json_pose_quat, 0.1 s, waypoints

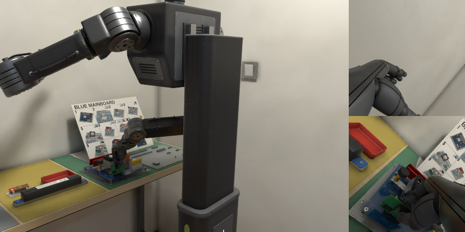R 348 1 864, 5 -1 -100, 100 -5 5, 0, tips 13 30 104, 14 49 105, 5 38 53, -9 36 47, -18 35 43. L 583 74 1306, -12 -98 17, -96 7 -27, 81, tips 13 10 103, 18 -89 104, 3 -89 105, -11 -90 102, -24 -88 86. Base. Camera -622 763 1330, 64 -74 -21, -75 -66 2
{"right": {"position": [0.348, 0.001, 0.864], "rotation": [0.021, 0.723, 0.690, 0.017], "gripper": 0.000, "thumb": [0.013, 0.030, 0.104], "index": [0.014, 0.049, 0.105], "middle": [0.005, 0.038, 0.053], "ring": [-0.009, 0.036, 0.047], "little": [-0.018, 0.035, 0.043]}, "left": {"position": [0.583, 0.074, 1.306], "rotation": [0.497, 0.354, -0.536, 0.583], "gripper": 0.081, "thumb": [0.013, 0.010, 0.103], "index": [0.018, -0.089, 0.104], "middle": [0.003, -0.089, 0.105], "ring": [-0.011, -0.090, 0.102], "little": [-0.024, -0.088, 0.086]}, "base": [0.000, 0.000, 0.000]}

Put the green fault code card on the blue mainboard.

{"right": {"rotation": [0.020, 0.723, 0.690, 0.016], "gripper": 0.004, "thumb": [0.013, 0.029, 0.104], "index": [0.013, 0.051, 0.105], "little": [-0.018, 0.034, 0.044]}, "left": {"position": [0.583, 0.073, 1.306]}, "base": [0.000, 0.000, -0.001]}
